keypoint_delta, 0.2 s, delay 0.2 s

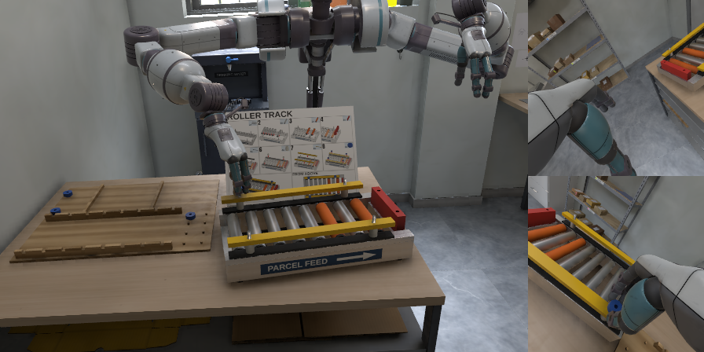R -93 515 1070, 6 100 2, 33 0 -95, 20, tips 21 37 153, 34 76 155, 9 78 154. L 602 332 1311, 0 100 0, -4 0 100, 119, tips 21 14 152, 30 -130 154, 6 -130 154. Base. Camera 1512, -2 42 91, 100 5 0

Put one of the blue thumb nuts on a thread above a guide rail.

R500507500505501486495501514t500507499i499496499m500498499 L500500500t500500500i500500500m500500500 B500500500
